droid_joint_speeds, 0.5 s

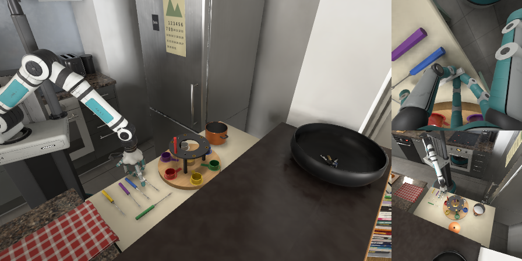R joints -61 43 101 -4 34 -47, 334 480 15, 5 2 -100, -36 93 0, 14, tips 0 -15 147, 113 -36 129, 9 12 147, -9 12 147, -112 -36 130. Torso joints 673. Base. Camera 1188 374 809, -74 39 -55, 47 88 0

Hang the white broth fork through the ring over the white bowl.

[0.00, -0.06, 0.02, 0.02, 0.04, -0.02, 1.00, 0.000, 0.047, -0.031, -0.020, 0.007, 0.017, -0.023, -0.033, -0.027, 0.021, -0.031, -0.027, 0.023, 0.008, 0.020, 0.000, 0.000, 0.000, 0.000]
